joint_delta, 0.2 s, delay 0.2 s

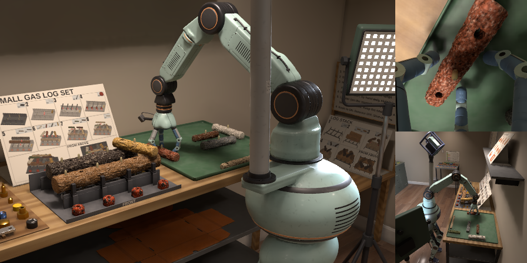R joints -9 44 95 -2 37 95, 526 87 31, 0 -1 -100, 10 -100 1, 66, tips 0 -41 147, 35 21 147, -35 21 147. Torso joints 317. Base. Camera -848 1095 636, 73 -62 -30, -64 -77 3

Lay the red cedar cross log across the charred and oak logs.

R500510499500491500499t500500500i500500500m500500500
